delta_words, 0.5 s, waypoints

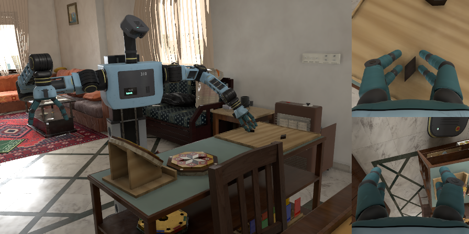R -516 280 1199, 0 100 0, 89 0 46, 112, tips 19 -66 131, 19 66 131, -19 66 131, -19 -66 131. L 410 486 1690, 55 80 -26, -43 0 -91, 34, tips 19 25 131, 19 -25 131, -19 -25 131, -19 25 131. Base. Camera 1342, -1 24 97, 100 4 0

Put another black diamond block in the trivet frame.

R right 0t500500500i500500500m500500500r500500500 L right 0 close 15t500492499i500509499m500509499r500493499 B500500500
